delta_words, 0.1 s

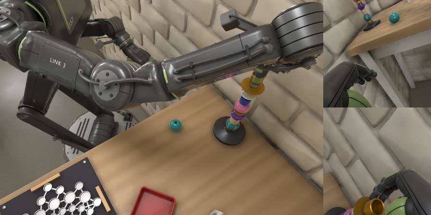R 226 390 353, -1 100 0, 51 1 86, 23, tips 16 26 124, 24 65 125, 6 64 125, -10 43 56, -22 41 51. L -79 691 618, 13 95 -30, -82 27 50, 96, tips 15 12 123, 21 -106 124, 4 -106 125, -13 -107 122, -28 -104 102. Base. Camera 1553, 1 83 56, 100 -1 0

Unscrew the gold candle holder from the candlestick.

R up 2 cw 4 open 2t500498500i500502500m500503500r500500501l500500501 L right 0 B500500500
